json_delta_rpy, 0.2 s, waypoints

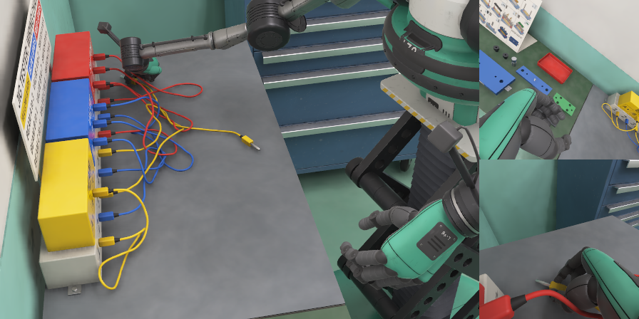R 439 -706 16, 29 -46 -84, -87 -50 -2, 1, tips 15 36 124, 16 59 125, 7 45 63, -10 43 56, -22 42 51. L 422 304 318, 14 -81 -57, -81 -42 40, 25, tips 15 -26 124, 21 -67 126, 4 -67 125, -12 -68 122, -27 -69 109. Base. Camera 805 795 939, -32 -71 -62, -90 43 -3

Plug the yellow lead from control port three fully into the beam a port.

{"right": {"grip": 0.00, "thumb": {"thumb_x": 0.9, "thumb_y": 17.3, "thumb_z": -6.4}, "index": {"index_x": 2.7, "index_y": -16.2, "index_z": -6.2}, "middle": {"middle_x": 0.0, "middle_y": 0.1, "middle_z": 0.0}, "ring": {"ring_x": -0.1, "ring_y": 0.2, "ring_z": -0.1}, "little": {"little_x": 0.3, "little_y": 0.0, "little_z": -0.1}}, "left": {"position": {"x": 0.0, "y": -0.1, "z": 0.0}, "grip": 0.27, "middle": {"middle_x": 0.0, "middle_y": -0.5, "middle_z": 0.0}, "ring": {"ring_x": 0.0, "ring_y": 0.1, "ring_z": 0.0}, "little": {"little_x": 0.1, "little_y": -0.4, "little_z": 0.0}}}
